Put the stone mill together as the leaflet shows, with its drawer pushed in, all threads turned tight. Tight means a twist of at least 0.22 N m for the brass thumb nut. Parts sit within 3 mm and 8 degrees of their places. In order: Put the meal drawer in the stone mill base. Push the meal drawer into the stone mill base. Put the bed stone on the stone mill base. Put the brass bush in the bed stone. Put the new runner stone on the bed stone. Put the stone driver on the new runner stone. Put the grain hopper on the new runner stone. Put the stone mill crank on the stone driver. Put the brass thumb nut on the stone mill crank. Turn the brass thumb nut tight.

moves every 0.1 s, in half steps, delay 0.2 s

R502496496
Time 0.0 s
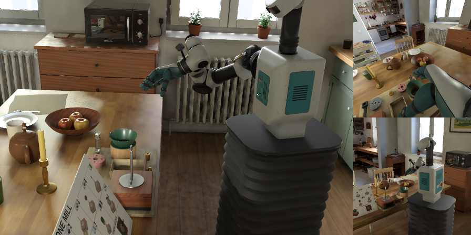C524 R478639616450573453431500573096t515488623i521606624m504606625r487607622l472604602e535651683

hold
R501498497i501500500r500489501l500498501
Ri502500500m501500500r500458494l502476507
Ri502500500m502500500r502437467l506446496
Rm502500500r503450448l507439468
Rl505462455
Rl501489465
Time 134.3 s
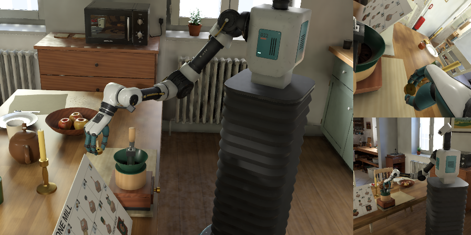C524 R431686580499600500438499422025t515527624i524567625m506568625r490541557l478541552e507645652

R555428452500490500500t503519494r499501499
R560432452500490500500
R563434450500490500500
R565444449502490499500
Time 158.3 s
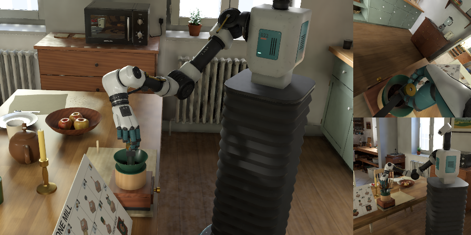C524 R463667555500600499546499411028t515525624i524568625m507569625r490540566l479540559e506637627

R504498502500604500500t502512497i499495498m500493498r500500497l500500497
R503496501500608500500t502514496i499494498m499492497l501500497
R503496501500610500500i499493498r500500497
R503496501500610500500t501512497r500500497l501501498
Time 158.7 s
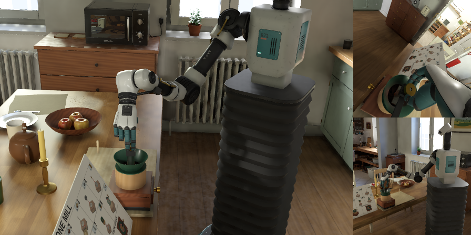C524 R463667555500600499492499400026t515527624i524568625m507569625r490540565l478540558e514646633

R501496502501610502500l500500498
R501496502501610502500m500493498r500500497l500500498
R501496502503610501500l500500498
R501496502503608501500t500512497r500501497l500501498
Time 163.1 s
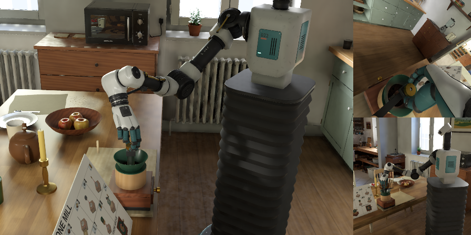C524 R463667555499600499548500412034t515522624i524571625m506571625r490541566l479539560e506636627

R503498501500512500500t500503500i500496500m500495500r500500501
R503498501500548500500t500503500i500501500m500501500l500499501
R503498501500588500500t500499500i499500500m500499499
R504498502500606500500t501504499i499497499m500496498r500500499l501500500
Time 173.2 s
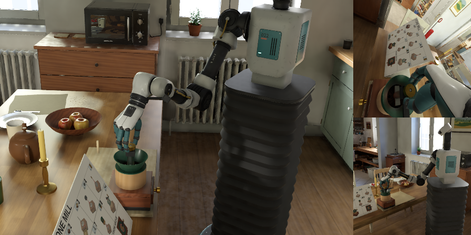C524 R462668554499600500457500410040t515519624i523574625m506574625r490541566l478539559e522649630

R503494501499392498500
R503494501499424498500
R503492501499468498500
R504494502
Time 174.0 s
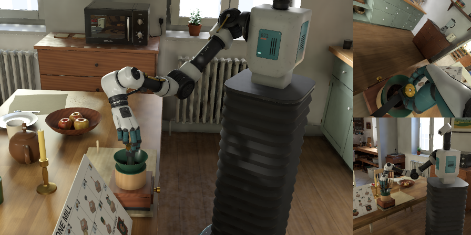C524 R463668554499600499549500413040t515519624i523574625m506574625r490541566l478539559e506635626

R503496501500504500500t501503500i500499500m500498500r500500499
R503496501500506500500t501509499i500497500m500496499r500500498l501500499
R503498501500506500500t500499500i500496500m500495500r500499500l501500500
R503496501500506500500i500496500m500495500l500500501
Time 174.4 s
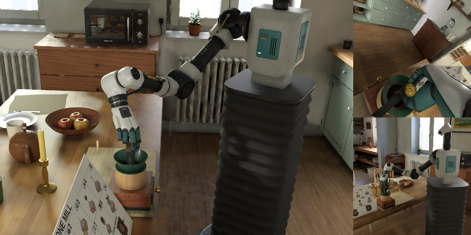C524 R462668554500600499548500412032t515523624i523570625m506570625r490541566l478539559e506636626

R504496500500512500500i500496500m500496500r500500501l500500501
R503498501500548500500t500503500i500499500m500499500
R503498501500586500500t501511498i500496499m500496498r500501498l500500498
R505496501500604500500t502518496i499493498m500493497r500500497
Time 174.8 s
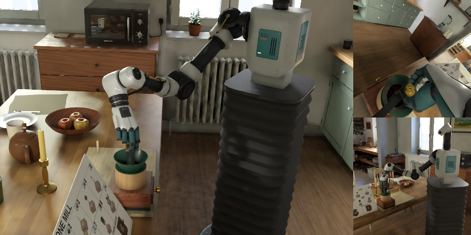C524 R462668554500600499543499409029t515523624i524567625m506566625r490540566l479539560e506637627

R505496501500610500500t503519495i499492498m500492497l501500497
R506496499498608501500i499491497m500492497r500500497
R505496497498610501500t504518496i499490498m500491497r500500497l501501497
R505496497500610500500
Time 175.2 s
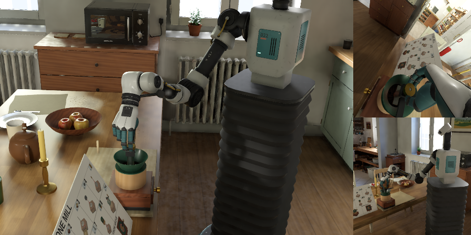C524 R462668554500600500472500404025t513525624i524567625m506565625r491540564l479539557e518648631

R505496497500610500500t505518495i498491498r499500497l500500498
R504496495502608499500t506519495l500500498
R504496495502610499500r500500497l500500498
R504496495501610502500
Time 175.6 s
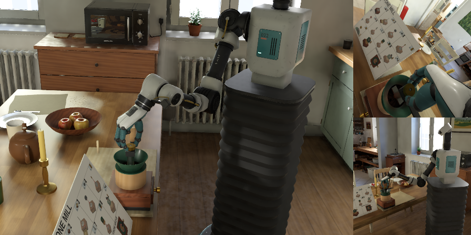C524 R462668555500600499410500455025t513525624i524566625m506564625r490540561l479540554e534650621

R503496493501606502500t506519495r500501498l500501498
R503496493502604499500
R500496493502604499500
R500496493500588500500t507519495r500501499l500501499
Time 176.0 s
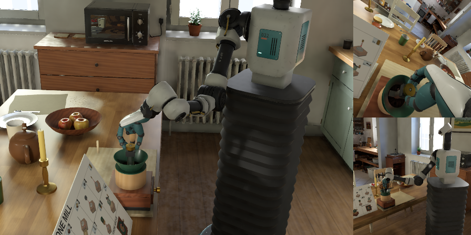C524 R463668555500600499406500535025t513525624i523566625m506564625r490540558l479540552e535641606

R500496493500568500500
R499496494499558498500
R500496496499552498500t508518495r499502499
R500494496500532500500
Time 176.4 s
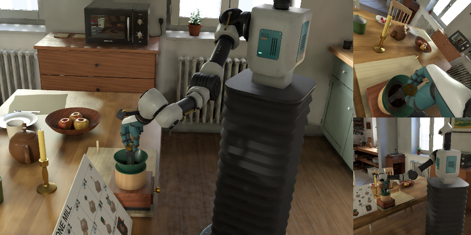C524 R463668555499600500447500585025t513526624i523566625m506565625r490542556l478541551e527624595

hold
hold
Rt506516496
R498494497497496499500t503508499i500495499m500496499
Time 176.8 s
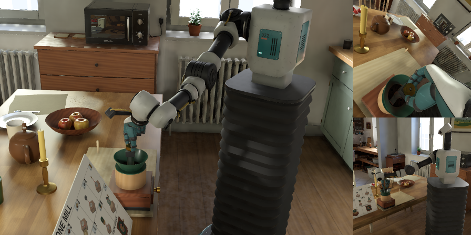C524 R463668554499600500470499595025t514526624i523567625m506565625r490543556l478542551e523613591

R498494497497486499500t499500500i500501500m500501500
R497496495500464500500t500498500i500502500m500502500
R498496497500442500500t500496500i500504500m500504500
R503496501500432500500t501493500i500507500m500507500r500498502l500499502
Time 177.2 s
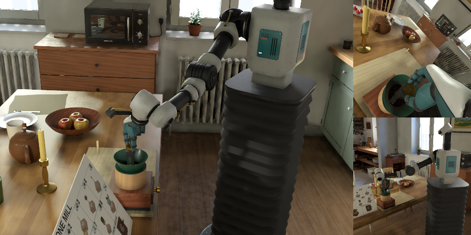C524 R463668554500600499466501594026t513525624i524568626m506566625r490543556l478542551e524616592

R505496501500418500500t501495500m500507499r500499504l500499503
R505496501501404502500i500503500m500505499r500498507l501498506
R504496502501398502500m500501500l500500504
R504496502501394502500t501500500r500500504l500500502
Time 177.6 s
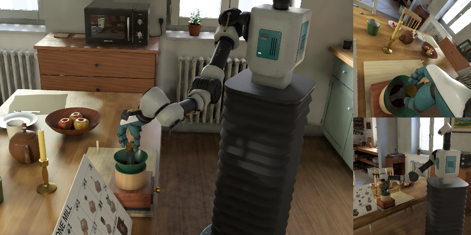C524 R462668554500600499424501565040t514519624i524574626m506574625r490542558l478541552e531633600

R501498502499390503500r500500502l500500502
R501496502498392501500r500500502
R503496501500390500500r500500502
R502496499500390500500r500500502l501500501
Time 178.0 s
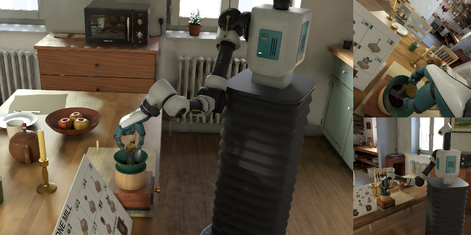C524 R462668554500600500400500491041t515519624i524575626m506575625r490541564l478540556e537647613

R502496499500390500500r500499501l501500501
R504496500500390500500
R504496500499390498500l500499501
R503496501499388498500
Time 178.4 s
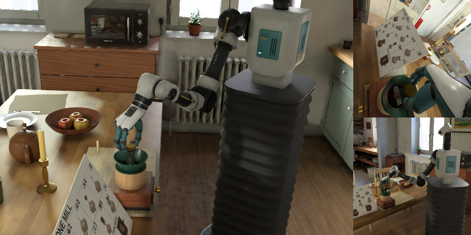C524 R462668554499600500439500421041t515519624i524575626m506575625r490541566l479540558e527650627

R503496501499390498500
R503494501501392497500
R503492501499422498500
R503492501498468497500
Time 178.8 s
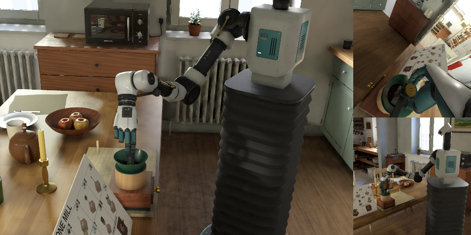C524 R463668554498600500517500401041t515519624i524575626m506575625r490540566l478539559e511642630

hold
hold
hold
hold
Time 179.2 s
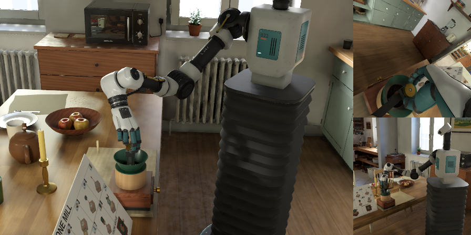C524 R462668554500600499550499413041t515519624i524575626m506575625r490540566l478539559e505635626

R502496499501502502500t500508500i500494500m500491500
R503496498501504502500t500510500m500489500
R504498500500506500500t500504500i500494500m500494500
R503498501500506500500t500498500i500494500m500496500
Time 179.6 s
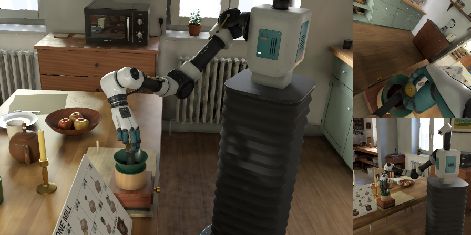C524 R462668554500600499549500413038t515520624i524573626m506573626r490540566l478539559e505635626

R503496501500506500500t501505499i500497499m500499499
R503496501500512500500t501513497i499495498m500495497r500501498l501501498
R503498501500546500500t502514497r500500497
R504498500500582500500l501501497
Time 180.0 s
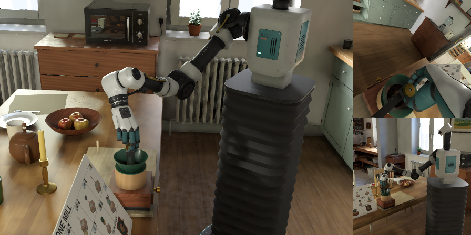C524 R462668554500600499545500411028t515523624i524567626m506565626r490540566l478539559e506636626

R505496501500600500500t502513497i499494499m500495499r500500497
R504496500498604501500t502515496i499493498m500494498r500500497l500500498
R505496497498604501500t503516496i499491498m500492498r500500497l500500498
R505496497500602500500t503518496r500500497l500500498
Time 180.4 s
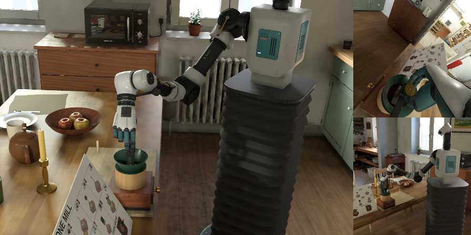C524 R462668554500600500495500400025t514526624i523567625m506565624r490540563l479540556e514645632

R505496497500602500500t504518496l500501498
R503498498500604500500t505518495r500501497l500501498
R505498497500604500500
R504496495501606502500r500501498l500501498
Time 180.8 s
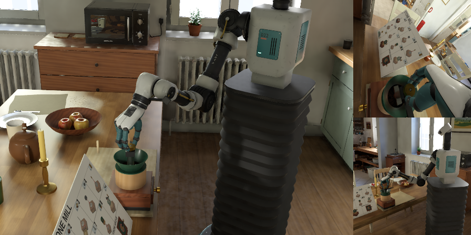C524 R462668554500600499427500432024t512525624i524566625m506564625r490540559l478540554e530650625

R504498495503604501500
R502496496500596500500
R502496496500560500500t506518495r500501499
R501496495501522502500
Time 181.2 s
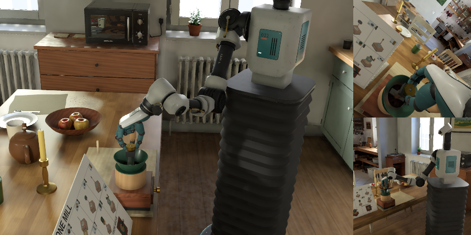C524 R462668555500600499400500503024t512526624i524566625m506564625r490541557l478542551e537645612

hold
R502496496
R502496496500504500500t509522493i499491497m500490496r500501500
R501496495499522498500t510530489i498487495m499486494
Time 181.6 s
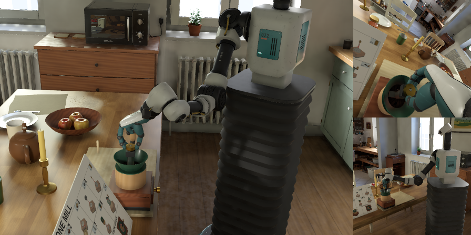C524 R463668555499600499405499530024t512526624i524565625m506565625r490542556l478542551e536642607

R501496495499540498500t510531489i498486496
R500496493500548500500t509532488i498484495m499485494
R500496493500550500500
R500496493500552500500
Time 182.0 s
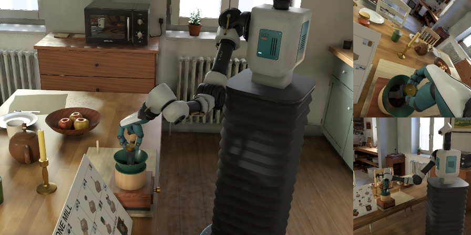C524 R463668555500600499410500544023t512526624i524565625m505564625r490543556l478542551e535639604

R499496494499552498500
R499496494499552498500t512532488m500484493
R498496492499552498500
R498496492500550500500
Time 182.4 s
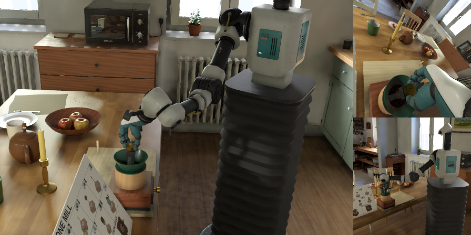C524 R463668554500600500433500574023t510527624i524565625m505565625r490543556l478542551e530629598

R498496492498548501500t515532488i497485495
R499496494497532499500
hold
Rt517532488i497484495m501482493
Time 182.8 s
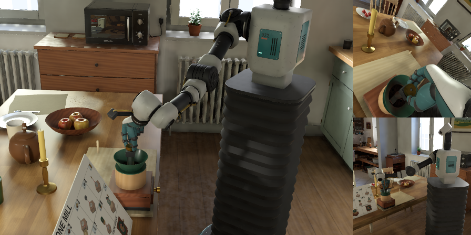C524 R463668554499600500464500593023t508527623i524565625m505566625r490543556l478542551e523614591

hold
Rt514526491i498487496m500485494
Rt506510498i499495499m499494498
Rt499499500i500501500m499500500
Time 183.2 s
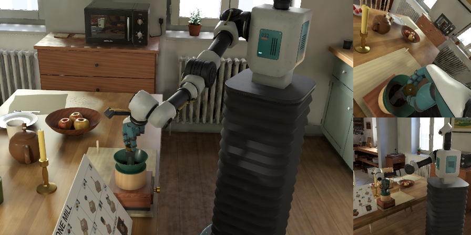C524 R463668554500600500469500595023t509528624i524566625m507566625r490543556l478542551e522612590

Rt500497500i500503500m499502500
R500496496t501495500i500504500m499504500
Rt504489500i500510499m500509499r500499504l500500502
Rt505492501i500508500m501509499l500499503
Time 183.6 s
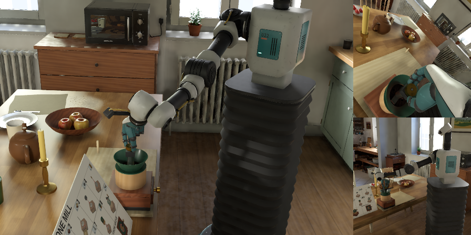C524 R462668553500600499469501595029t508525623i524568625m505570626r490543556l478542551e522611590

Rt505495501r500497504l500499503
Rm501500500r500499505l501498505
Rt502501500r500499505
Rm500497500r500501503l501499504
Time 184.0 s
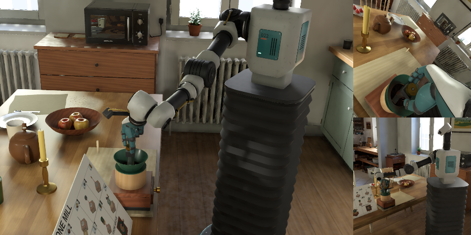C524 R462668553500600499469501595046t513516624i524577625m506579625r490540561l478541554e522611590

Rr500500502
hold
Rl500500501
hold
R505494504
hold
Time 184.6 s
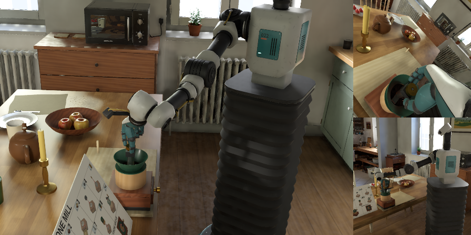C524 R462668553500600499469501595044t514517624i524577625m506576625r490540565l479539559e522611590

hold
R504496502
hold
hold
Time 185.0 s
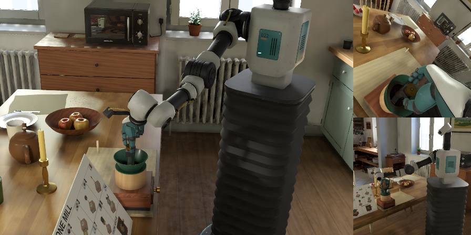C524 R462668553500600499469501595044t515517624i524577625m506576625r490540566l479539560e522612590

R505496504501498502500t501503500i499498500m500499500
R506496506501492502500t501510499i499495499m500495499r500500499l500500499
R506496506500470500500t501505500i499497500m500498500r499500500l501500500
R505496504500448500500t500498500i500499500r500500501
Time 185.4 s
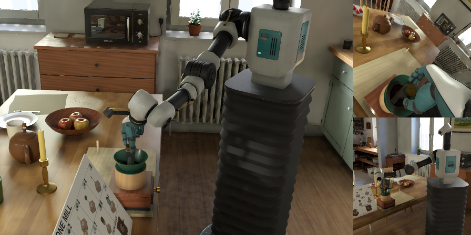C524 R462668554500600499469501595043t515518624i524576625m506576625r490540566l479539560e523613591

R504498502500436500500i500501501r500500501l500500501
R503496501501426502500
R503496501501420502500i500501500m500501500
R504498502501418502500
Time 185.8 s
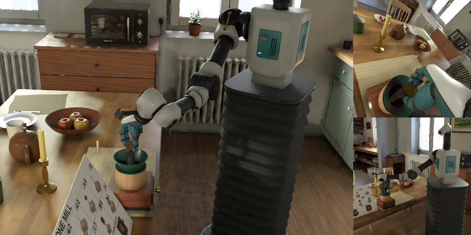C524 R462668554500600499439501579038t515520624i523574625m506574625r490540566l479539560e529628597

R504498502501432502500
R503496501501466502500
hold
hold
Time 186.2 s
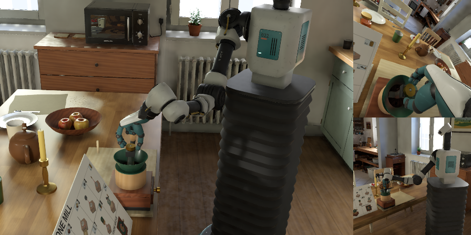C524 R463668554500600500406500533040t515519624i523575625m506575625r490540566l479539560e536641606

hold
hold
Rt500505500i500495500m500496500
Rt500512500i500488500m500488500
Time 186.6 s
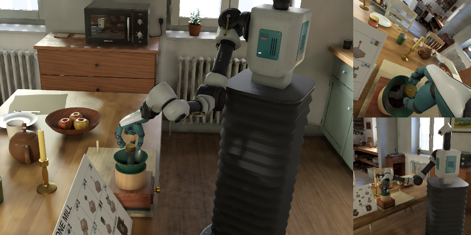C524 R462668554499600500405499530040t515519624i523575625m506575625r490540566l479539560e536641607

Ri500488500
Rt500499500m500492500
Rt501510497i499497498m500499498r500500499l500500499
Rt502523493i499492497m500494496r500500497l501500497
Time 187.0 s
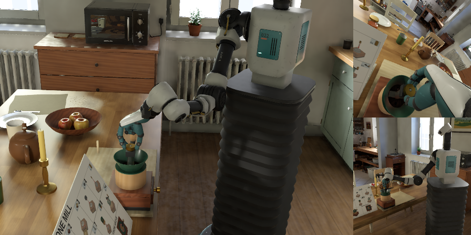C524 R463667554499600500405499530027t515524625i524566626m506566626r490540566l479539560e536641607

Rt503533488i498488495m500490494
R503496501498518501500m500489495r500500497l501500497
R501496502498540501500t503532489i498484495m499486495r500500497l501500497
R500496500500548500500t503530489r500500497
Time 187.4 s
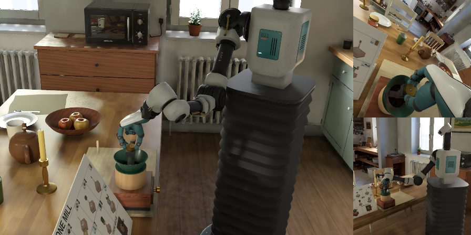C524 R463668554500600500405500532025t516526624i524566625m506566624r490540563l479539557e536641607

R501496502500550500500m499485494r500500497l500500498
R502496503499552498500t507530489m500484494r500500497l500500498
R503496505499552498500t510531489i497488496l500500498
R505496504502552499500
